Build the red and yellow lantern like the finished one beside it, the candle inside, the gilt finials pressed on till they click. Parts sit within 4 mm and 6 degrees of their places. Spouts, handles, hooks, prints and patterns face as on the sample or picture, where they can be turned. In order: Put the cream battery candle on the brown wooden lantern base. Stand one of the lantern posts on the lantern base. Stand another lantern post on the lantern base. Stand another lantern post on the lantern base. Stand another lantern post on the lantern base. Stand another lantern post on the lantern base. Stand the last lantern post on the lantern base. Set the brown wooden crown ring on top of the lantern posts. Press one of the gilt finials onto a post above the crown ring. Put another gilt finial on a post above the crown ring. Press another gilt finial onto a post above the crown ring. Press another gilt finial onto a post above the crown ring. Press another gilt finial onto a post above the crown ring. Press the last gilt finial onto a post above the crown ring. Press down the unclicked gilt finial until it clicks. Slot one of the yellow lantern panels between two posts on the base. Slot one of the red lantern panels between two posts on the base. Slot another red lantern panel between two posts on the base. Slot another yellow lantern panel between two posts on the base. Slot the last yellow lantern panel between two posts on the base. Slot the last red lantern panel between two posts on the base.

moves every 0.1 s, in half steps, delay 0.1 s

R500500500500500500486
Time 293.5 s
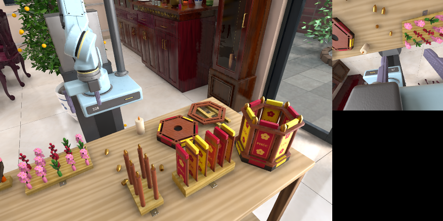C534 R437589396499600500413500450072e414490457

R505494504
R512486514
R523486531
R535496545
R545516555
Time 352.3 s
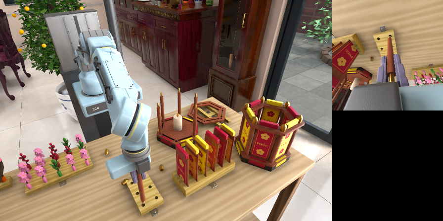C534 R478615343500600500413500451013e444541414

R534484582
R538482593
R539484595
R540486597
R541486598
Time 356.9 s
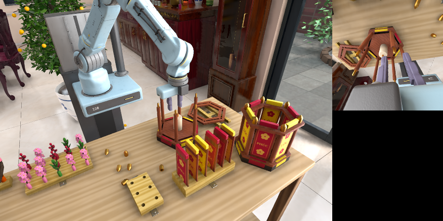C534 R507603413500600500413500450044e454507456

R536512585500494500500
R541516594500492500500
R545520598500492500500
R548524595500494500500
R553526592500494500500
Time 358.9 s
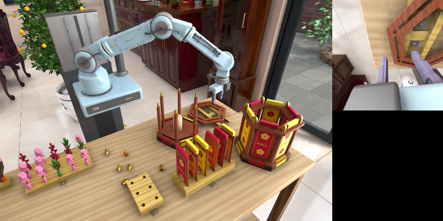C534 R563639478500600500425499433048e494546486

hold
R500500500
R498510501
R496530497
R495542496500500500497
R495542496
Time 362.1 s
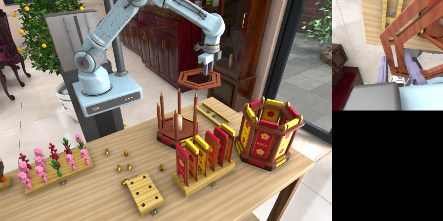C534 R542596469500600500436500423032e468509481

R425506418501494502500
R429518425499494503500
R437526436
R449526450
R466520466
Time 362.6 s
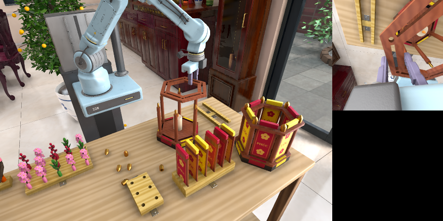C534 R523600449499600500439500420032e458504471

R482514483
hold
hold
hold
R502502499
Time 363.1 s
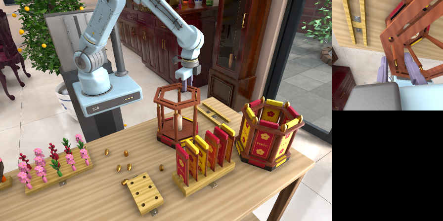C534 R520602446499600500439500420032e458504470

R502508499497500499500
R502510499
R500510500
R499510498
R500510500
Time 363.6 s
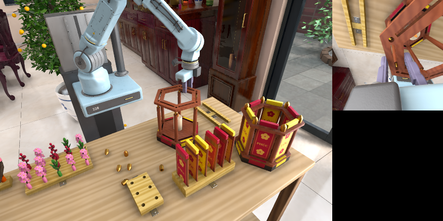C534 R520605445500600499439499420032e459505470

R500512500
R500510500
hold
hold
hold
R500506500
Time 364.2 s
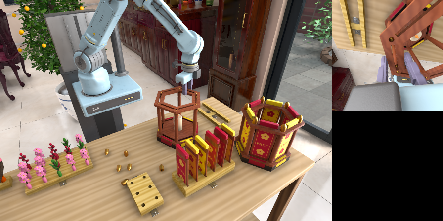C534 R520607446500600499439499421032e460506469

R500512500
R500512500
R500506500
R500506500
R500506500
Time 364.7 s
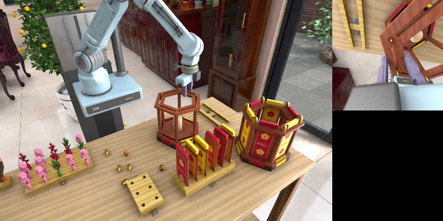C534 R520609446500600499439499420032e461507469

R500504500
hold
hold
R500502500
R500500500499500498510
R500500500499500498508
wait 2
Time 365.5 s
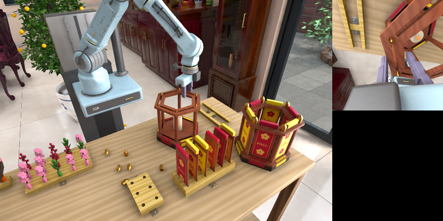C534 R520609446500600499439499420040e461507469

hold
R501496502
R503490505
R504472503
R499458498
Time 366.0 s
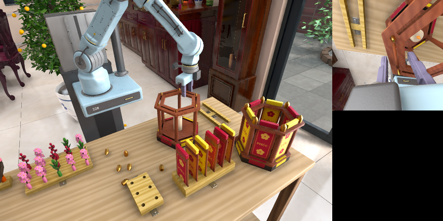C534 R520606446500600499439499420040e460505470

R485462485501502502500
R472476468
R457484444
R441486427502502499500
R436494421
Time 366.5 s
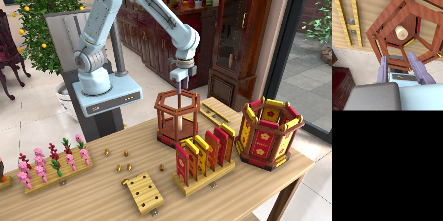C534 R511599435500600500438500421040e452501466

R433502416500502500500
R432510414
R433516416500502500500
R436526418
R436532416500502500500
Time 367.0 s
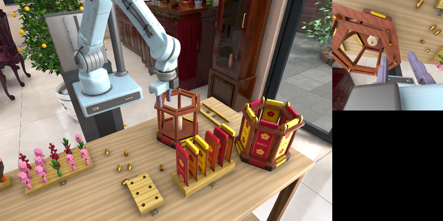C534 R493603412500600500437500422040e444502454

R439540419
R440546421498502501500
R441552423498504501500
R442556424
R446560427500502500500
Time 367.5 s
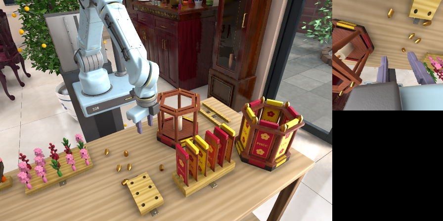C534 R476616390500600500435500424040e440510438

R448566428500502500500
R453568432500502500500
R452570435500502500500
R458568441
R466564452498502501500
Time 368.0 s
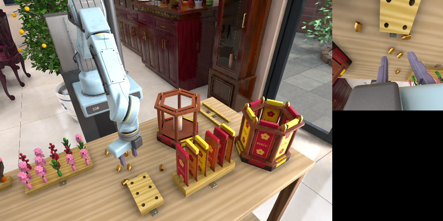C534 R463635372500600501434501425040e436524421

R480550470498502501500
R490534485
R494518494
hold
hold
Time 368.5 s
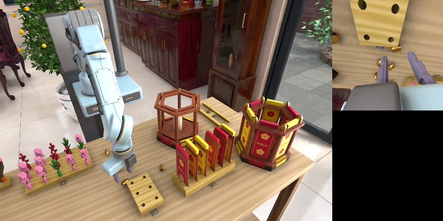C534 R460643368500600500433500425040e436531416

hold
R499518498
R498536496500500500493
R498540496500498500500
R498532496
R496520497
